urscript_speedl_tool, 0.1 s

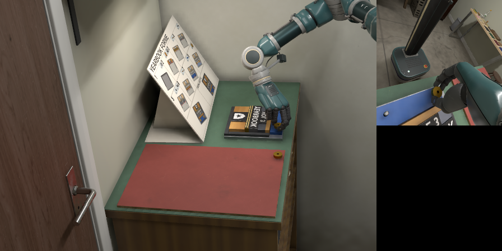R 188 1055 1678, -1 100 0, 53 1 -85, 17, tips 14 31 125, 23 63 125, 6 63 125, -10 43 56, -22 41 51. Base. Camera 1096, -5 52 85, 100 9 0

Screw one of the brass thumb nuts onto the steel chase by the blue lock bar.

speedl(in_tool([0.001, 0.002, -0.004, 0.04, 0.00, 1.42]), a=5)
rq_move(248)
set_thumb([0.000, 0.000, 0.000])
set_index([0.000, 0.000, 0.000])
set_middle([0.000, 0.000, 0.000])
set_ring([0.000, 0.000, 0.000])
set_little([0.000, 0.000, 0.000])
set_base([0.000, 0.000, 0.00])
